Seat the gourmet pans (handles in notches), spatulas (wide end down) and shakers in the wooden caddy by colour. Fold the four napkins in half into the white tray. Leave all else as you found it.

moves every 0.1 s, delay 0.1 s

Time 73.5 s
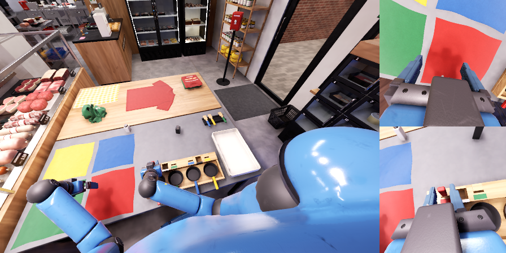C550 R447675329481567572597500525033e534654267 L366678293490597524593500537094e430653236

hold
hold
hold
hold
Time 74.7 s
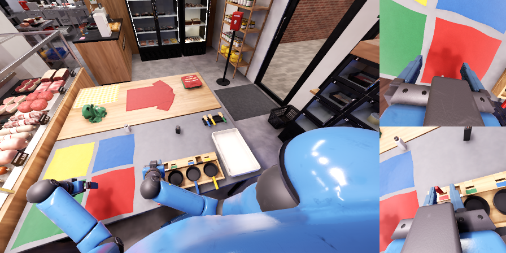C550 R454664326482567572598511515033e537654266 L366678293490597524593500537094e430653236

R524497521497512512500
R524497520497512512500
R524496520497512513500
R524497521497512513500
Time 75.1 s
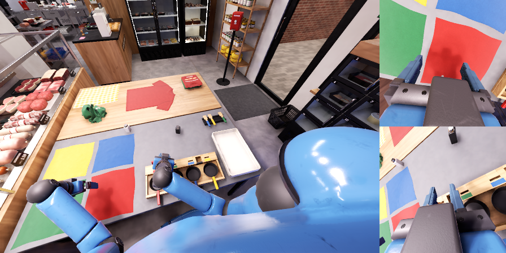C550 R465662335482568571596529496033e543655265 L366678293490597524593500537094e430653236

R524497521497512512500
R524497520497511512500
R524497520497511512500
R524497521497512512500
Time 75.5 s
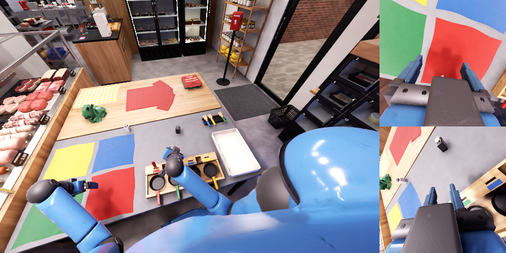C550 R475661344482568571586546478033e547655263 L366678293490597524593500537094e430653236

R523498521497512512500
R523497520497512512500
R524497520497512512500
R524498520497512512500
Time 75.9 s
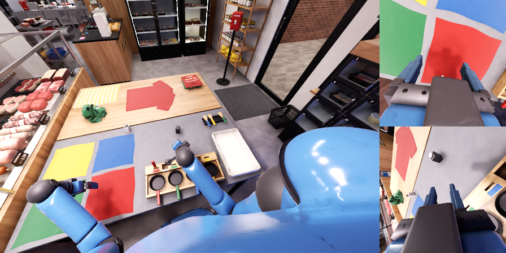C550 R486660354482568571571559461033e548655262 L366678293490597524593500537094e430653236

R524500520496512512500
R524501521497512512500
R524503521497512512500
R524505520496513512500
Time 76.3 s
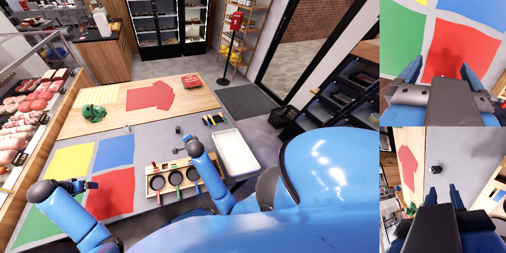C550 R496660363482569570550568446033e547655262 L366678293490597524593500537094e430653236

R523505520496513512500
R523505520497512511500
R523504520497512511500
R523505520496512512500
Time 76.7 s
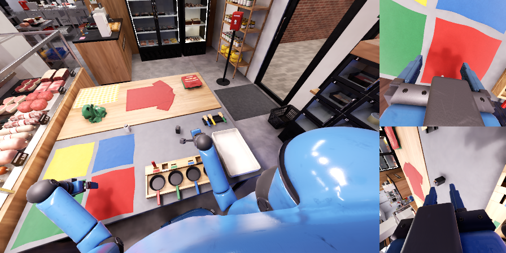C550 R508663373482570569523572434033e545655265 L366678293490597524593500537094e430653236

R524505520496512512500
R524505520496512512500
R524505520497512511500
R523504520497512511500
